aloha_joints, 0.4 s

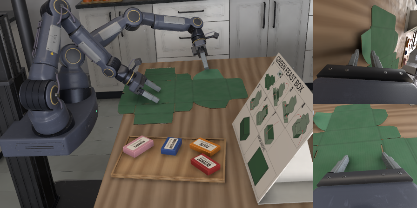R joints -84 64 -40 116 -103 20 158, 447 78 18, 80 1 -60, 1 -100 0, 100. L joints 26 61 14 36 12 79 -27, 666 316 38, 21 -65 -73, -12 -76 64, 34. Torso joints 414. Base. Camera 616 -1375 699, -11 89 -45, 99 8 -8
[0.461, 1.073, 0.239, 0.636, 0.215, 1.376, -0.467, 0.31, -1.467, 1.123, -0.699, 2.025, -1.792, 0.341, 2.766, 0.91, 0.414, 0.000, 0.000, 0.000]

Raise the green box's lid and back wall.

[0.496, 1.086, 0.291, 0.707, 0.321, 1.305, -0.372, 0.00, -1.447, 1.135, -0.689, 2.018, -1.790, 0.313, 2.762, 0.91, 0.413, 0.000, 0.000, 0.000]
